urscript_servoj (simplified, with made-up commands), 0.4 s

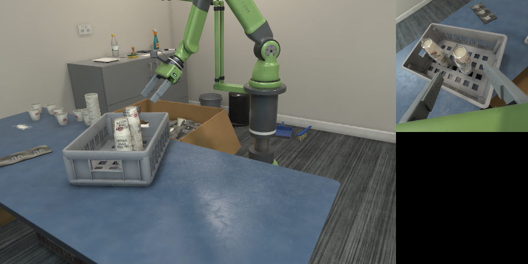R joints 46 29 131 144 33 3, 362 -295 207, 64 -34 -69, -46 -89 1, 86. Camera 1134 443 491, -76 -52 -38, -55 83 -3
servoj([0.7945, 0.5113, 2.2888, 2.5182, 0.5698, 0.0603])
rq_move(43)

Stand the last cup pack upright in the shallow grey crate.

servoj([0.8096, 0.4210, 2.3275, 2.4541, 0.5183, 0.1440])
rq_move(1)
